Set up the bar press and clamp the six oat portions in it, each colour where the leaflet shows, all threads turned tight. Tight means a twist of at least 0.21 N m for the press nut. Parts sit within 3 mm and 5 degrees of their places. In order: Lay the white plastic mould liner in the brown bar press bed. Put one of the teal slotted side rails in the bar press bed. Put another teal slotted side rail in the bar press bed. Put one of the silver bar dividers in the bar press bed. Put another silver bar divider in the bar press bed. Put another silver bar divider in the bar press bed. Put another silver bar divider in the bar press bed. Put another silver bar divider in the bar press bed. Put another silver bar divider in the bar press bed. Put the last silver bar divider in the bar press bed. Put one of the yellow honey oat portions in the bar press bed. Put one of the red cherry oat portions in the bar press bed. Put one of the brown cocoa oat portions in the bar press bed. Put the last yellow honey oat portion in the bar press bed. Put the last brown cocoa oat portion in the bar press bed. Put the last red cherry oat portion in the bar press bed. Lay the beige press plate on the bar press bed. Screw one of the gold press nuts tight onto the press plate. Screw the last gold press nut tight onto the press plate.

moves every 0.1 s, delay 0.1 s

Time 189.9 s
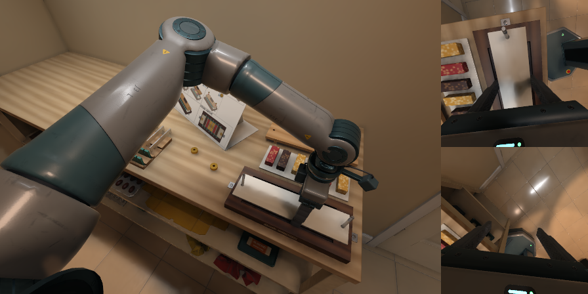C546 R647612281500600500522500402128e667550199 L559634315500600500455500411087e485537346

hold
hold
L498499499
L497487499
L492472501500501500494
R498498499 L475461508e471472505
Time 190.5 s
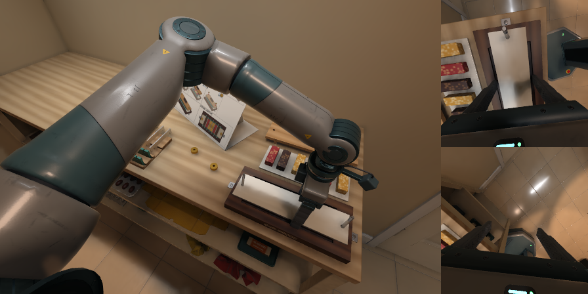C546 R647612281500600500522500402128e667550199 L559633315500600500455500411099e484535346

L454460516500500500493e452470509
L435470524e433476513
L423481528500500500493e422485513
L418490530e415492511
L416494531500500501493e412496506
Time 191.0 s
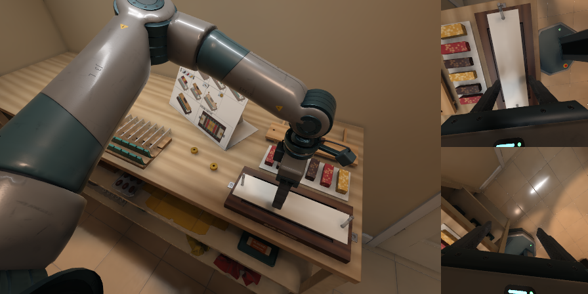C546 R647612281500600500522500402128e667550199 L539621323501600500454501411079e459526351

L415494530e411497500
L415495530500500501493e409499494
L415495530
L414495531500500501493
L414495531
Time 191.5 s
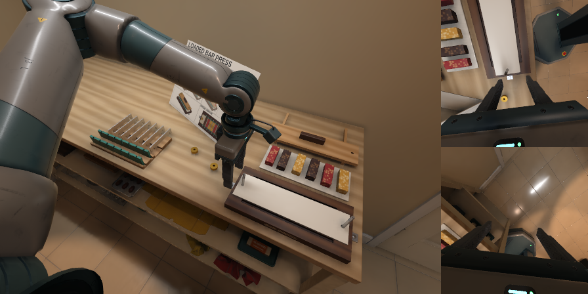C546 R647611281499600500522500402128e667550198 L502618337501600500454501411058e421525349

L414495531499500501494e413508470
L415495530e418509465
L415495530500500501493e421510460
L415495530e426514457
L415495531500500501493e432516455
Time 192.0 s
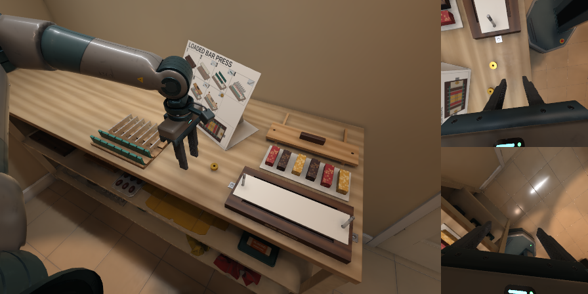C546 R647612281499600500522500402128e667550198 L469616350501600500454500411045e387530334

L415495531e440517455
L415495531500500501493e447517455
L415495532e454517457
L416495531501500501493e461518460
L423497528e470516467
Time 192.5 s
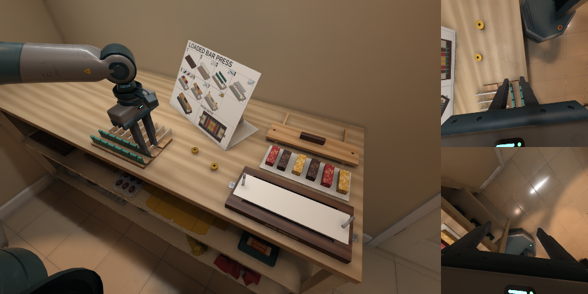C546 R647612281500600500522500402128e668550199 L440615361501600499454500411024e365537316

L433502524e478513474
L447513519
L460524514
L475529509
L486526505
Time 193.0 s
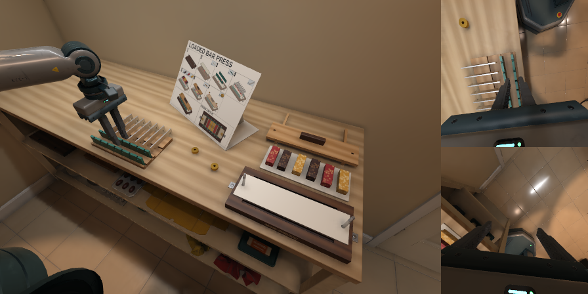C546 R648612281500600500522500402128e668550199 L417619370501600500454500411024e358543308

L494517502
L498509500
hold
hold
L500499499
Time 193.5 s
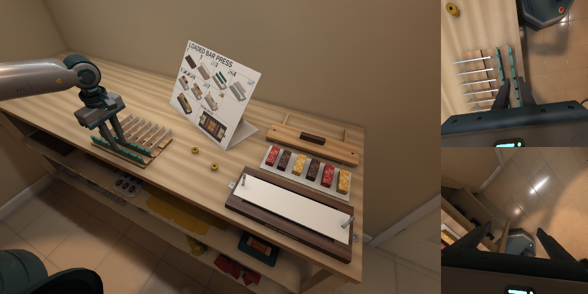C546 R648612281500600500522500402128e668550199 L415625371500600500454500411024e358544308

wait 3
L501499499
hold
L501499499
hold
hold
L501509498
L501518498
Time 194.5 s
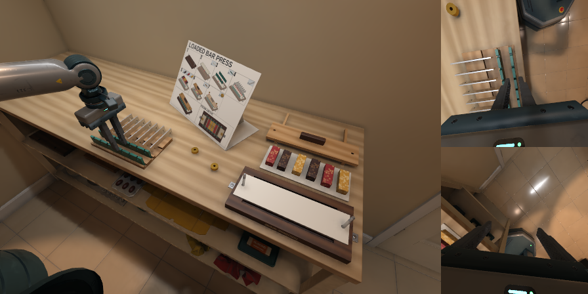C546 R648612281500600500522500402128e668550199 L415625371500600500454500411024e359544308

L501523498
L501520499
L500513499500499500500
hold
hold
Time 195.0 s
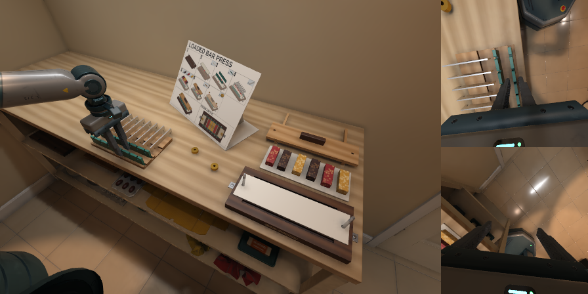C546 R648612281500600500522500402128e668550199 L415632370500600500454500411024e359546309

L500500499500500500500
L500499499500500500476
hold
hold
hold
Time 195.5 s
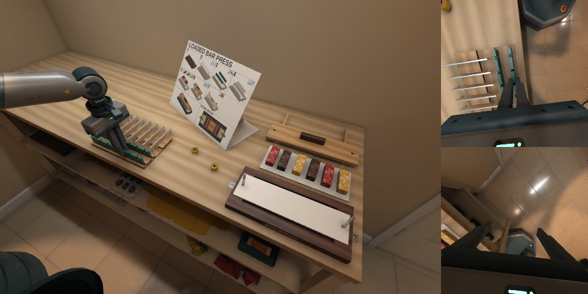C546 R648612281500600500522500402128e668550199 L415633370500600500454500411007e359546310

hold
hold
L500485499
L502469498
L512451495e502483500
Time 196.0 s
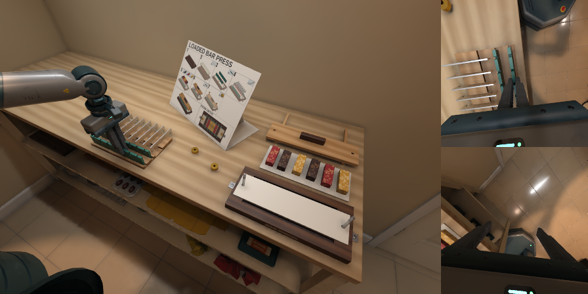C546 R648612281500600500522500402128e668550198 L416628370500600500454500411007e359545309

L526443491e508478507
L546451486
L563466481500500501500
L574481477
L579489475500500501500e542477542
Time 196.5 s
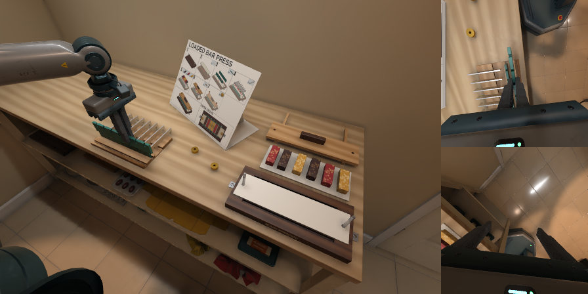C546 R648611281500600500522500402128e668550199 L437612364499600500455500411007e365536316

L581492474e549476544
L582494474e555476545
L582495473e561478544
L583495474500501500500e566479543
L582495474e573481541
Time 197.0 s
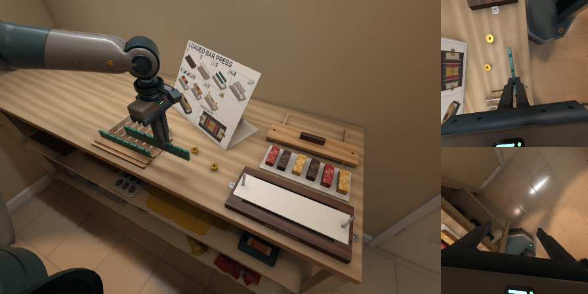C546 R647612281500600500522500402128e668550199 L466610355497600501454499411007e387527333

L583494474e575481537
L582494474e581484533
L582494474e583486528
L582495474500500500500e585487523
L582494474e587490518
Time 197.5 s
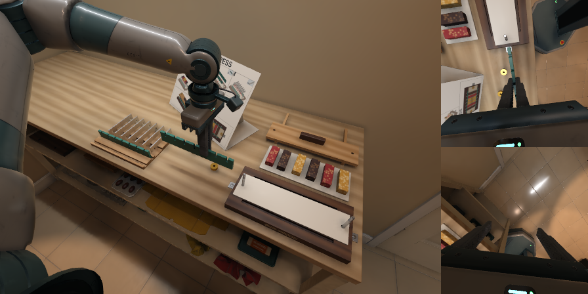C546 R647612281500600500522500402128e667550198 L502608345496600501454499411007e418520346

L582494474e588491512
L582494474e586494507
L581495474e587495501
L581495474501500500500
L578495475
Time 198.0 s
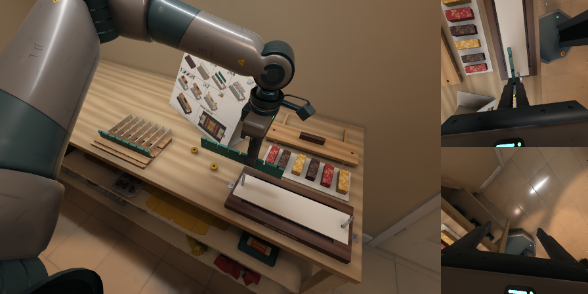C546 R647612281500600500522500402128e667550198 L531607336496600501454498411007e453516349

L574496476
L566500478
L557507481
L547517484
L539528488
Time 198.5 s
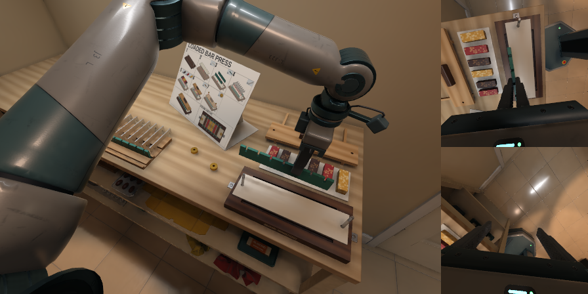C546 R647612281500600500522500402128e667550199 L557608328495600501454499411007e480519344

L528537491e536524493
L519541494
L510537496
L504529498
L500517499
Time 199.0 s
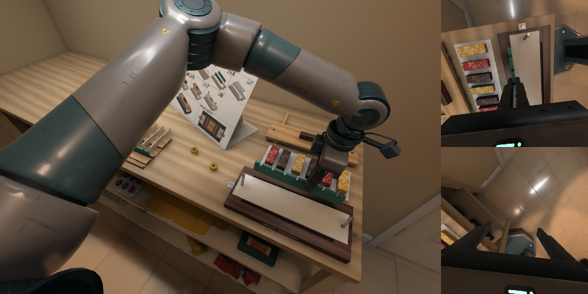C546 R647611281500600500522500402128e667550199 L565622325495600501454499411007e489528343

hold
L499502499
L499500499
hold
hold
hold
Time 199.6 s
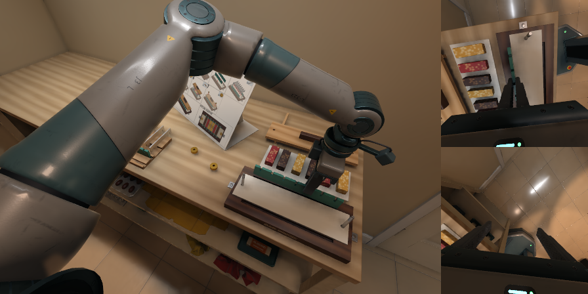C546 R647611281500600500522500402128e667550199 L566625325496600501454499411007e490529343

hold
hold
L497499500
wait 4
L499501499501500501500
L500504499
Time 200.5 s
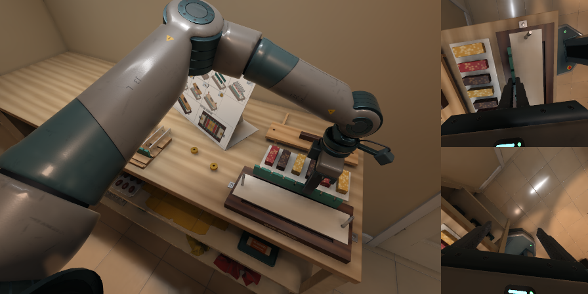C546 R647611281500600500522500402128e667550199 L565625326496600501454499411007e490529343

L500506499
L499507499
L498505498
L497503497
L498503497
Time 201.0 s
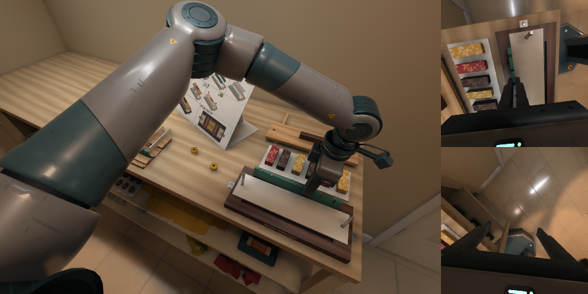C546 R647611281500600500522500402128e667550199 L565627325496600502454500411007e490531343

L499504498
L501504498
L502504498
L502504499500500500500
L500504500500500499500
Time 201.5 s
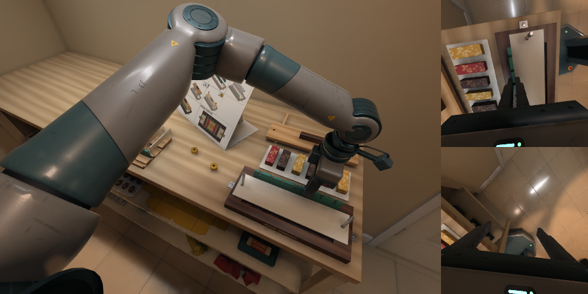C546 R647611281500600500522500402128e667550199 L566628325496600502454500411007e491531343

L498507500499500497500
L497509501
L497509501498500497500
L497509501499500498500
hold
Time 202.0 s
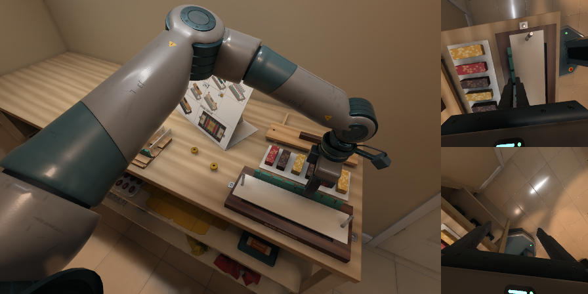C545 R647612281500600500522500402128e667550199 L566628325498600501454500411007e490532344

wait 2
L497503501
L497497501
L497491501
L498486500500500500500
L498486499501500502500
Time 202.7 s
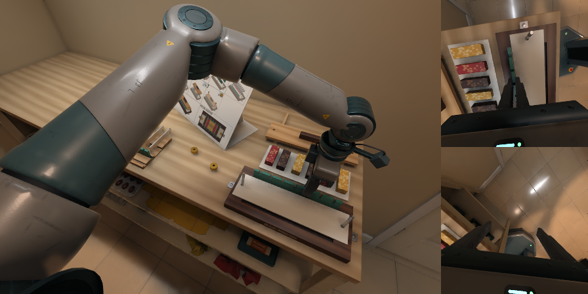C546 R647611281500600500522500402128e667550199 L566627325499600501454500411007e488531344

L498490499502500503500
L499495499502500504500
L499497500502500504500
hold
L498499500
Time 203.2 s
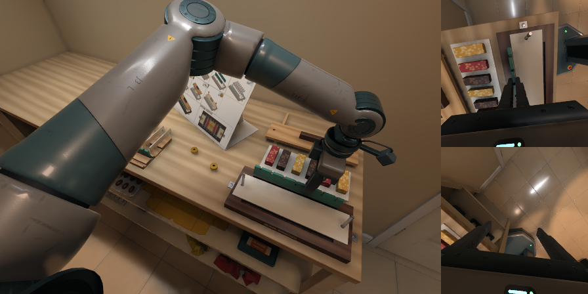C546 R647611281500600500522500402128e667550199 L566624325494600503454500411007e491529342

hold
hold
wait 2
L499502500
L499505500
L499507500
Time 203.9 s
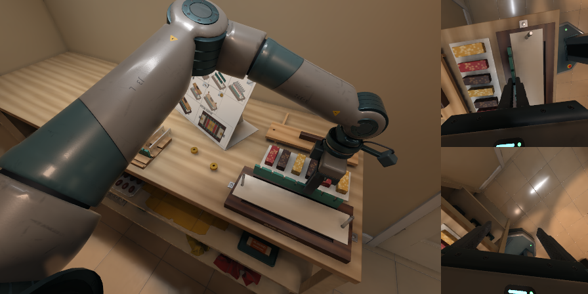C546 R647611281500600500522500402128e667550199 L565625326494600503454500411007e491529342

L499508500
L498506498
L497504497
L498502497
L499502498
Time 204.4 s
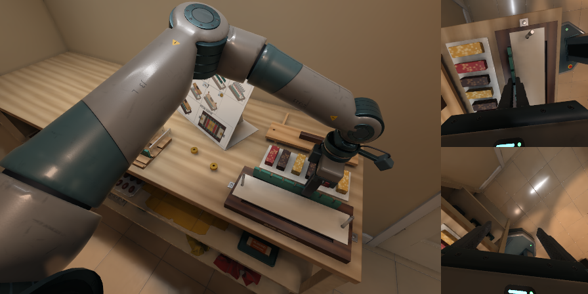C546 R647611281500600500522500402128e667550199 L565628325494600503455500411007e492531342

L501502498
L502502498
L502502498500500499500
L500503499499500498500
L498504500499500497500
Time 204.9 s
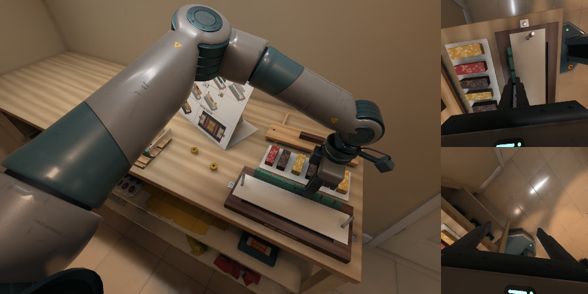C546 R647611281500600500522500402128e667550199 L566629325494600503454500411007e492532342

L498505500498500497500
L498504500499500498500
L498503500
hold
hold
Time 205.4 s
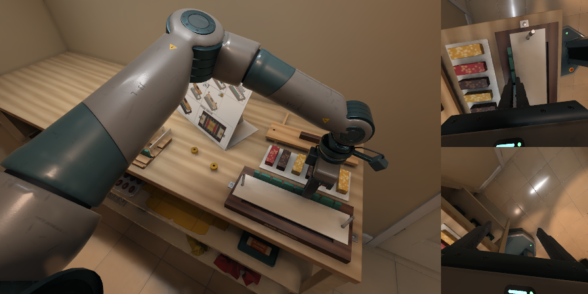C546 R647611281500600500522500402128e667550199 L566630325498600501454500411007e490533344

L498501500501500500517
hold
hold
hold
L498496499
L498485499
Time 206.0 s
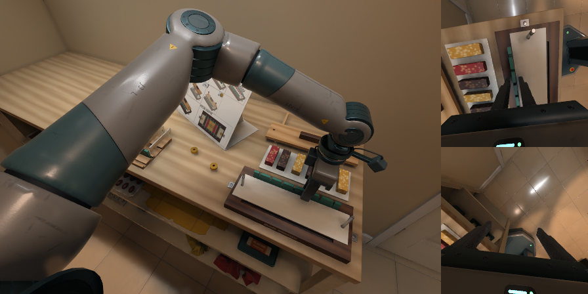C546 R647611281500600500522500402128e667550199 L566631325498600502454500411024e490533344

L496471500
L482459506e481473502
L465455511e463469507
L445464519499500500500e446474512
L430478523e432483515
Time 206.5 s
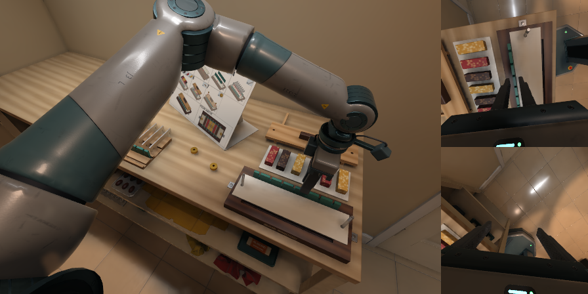C546 R647612281499600500522500402128e667550199 L560619328498600502454501411024e479524346

L422490527e424491515
L419495528e421495512
L418497528
L418497527
L418497527
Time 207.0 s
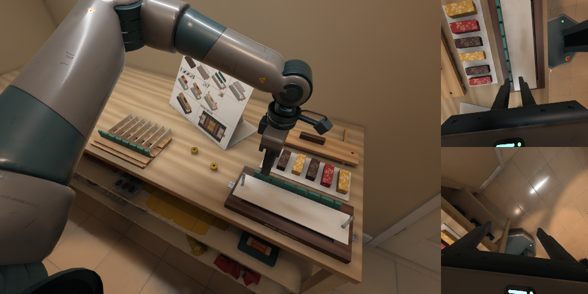C546 R647611281499600500522500402128e667550198 L530614338499600501454500411024e447521350

L418497528500500500500e417504494
L418497528e418504488
L418498528e419505483
L418498527e421508479
L418497527e424510475
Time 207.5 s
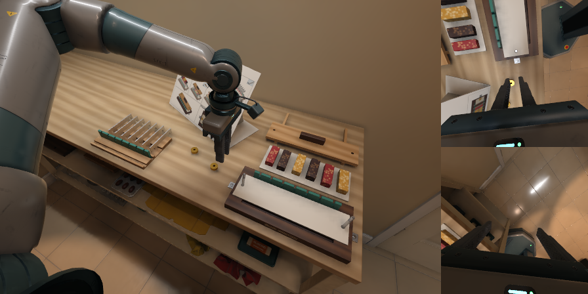C546 R647611281499600500522500402128e667550198 L495614351499600501454501411024e414523345

L418497528e426512471
L418498528e431514468
L418498528e436515466
L418497528500500500500e441515464
L418497528e447516464
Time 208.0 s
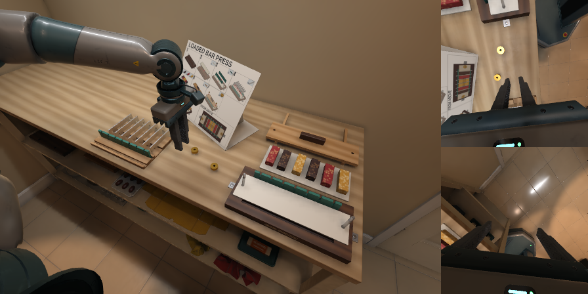C546 R647611281500600500522500402128e668550198 L466613362499600501454501411024e385528332

L418498527e452516464
L420498527
L423498526500500501500
L431503523
L441508520
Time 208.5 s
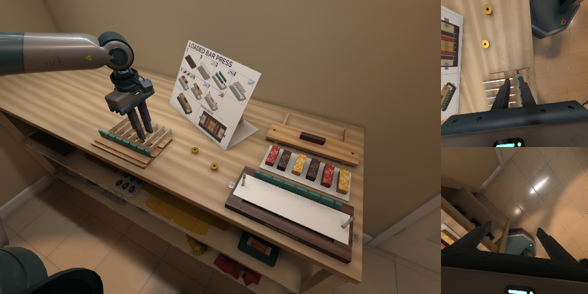C546 R647611281500600500522500402128e668550199 L432612374500600500454500411024e368535319

L455520515
L467529510e493511494
L480531506
L489526503500500500500
L496516501
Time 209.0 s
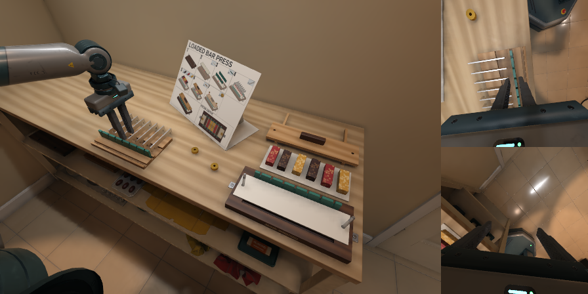C546 R648611281500600500522500402128e668550199 L420621378500600500454500411024e365540315

hold
hold
L500501499
L500500499
hold
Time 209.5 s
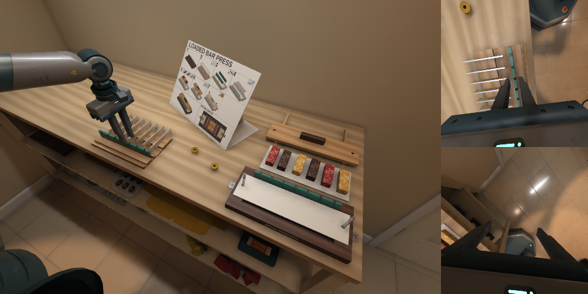C546 R647612281500600500522500402128e668550199 L419625379500600500454500411024e364540316

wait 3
L501499498
hold
hold
L500499499
hold
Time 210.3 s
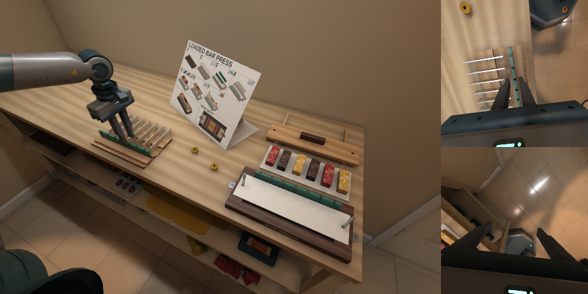C546 R647612281500600500522500402128e668550199 L420624378500600500454500411024e364540316

hold
L499510499
L499519499
L499524499
L499520499
L499513499
hold
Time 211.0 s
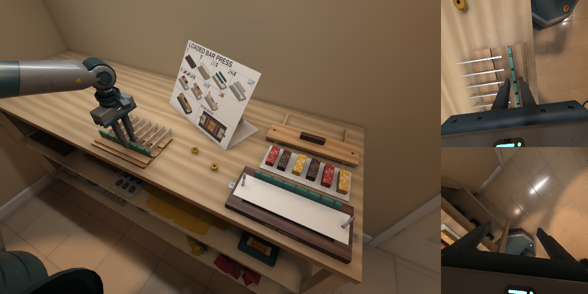C546 R647612281500600500522500402128e668550198 L419631378500600500454500411024e365543317

hold
hold
L500500499501499500476
hold
L500499499500500500500
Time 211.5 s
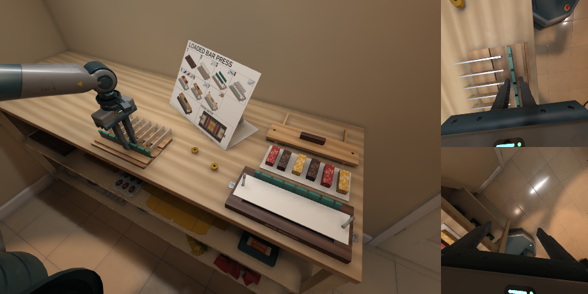C546 R647612281500600500522500402128e668550199 L419633378500600500455500411007e365543316

hold
hold
hold
L500484499
L504471497
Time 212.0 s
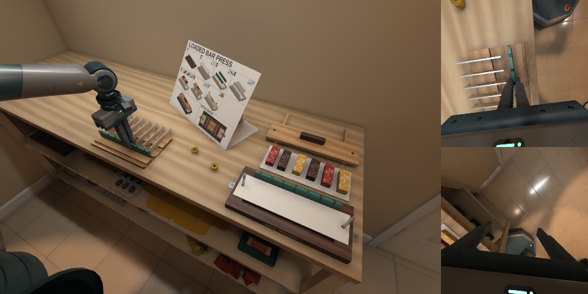C546 R647612281500600500522500402128e668550199 L419632378500600500454500411007e365543317

L523466487e504485502
L544472475
L562481464500500501500
L572488459
L576493457500500501500e535482532
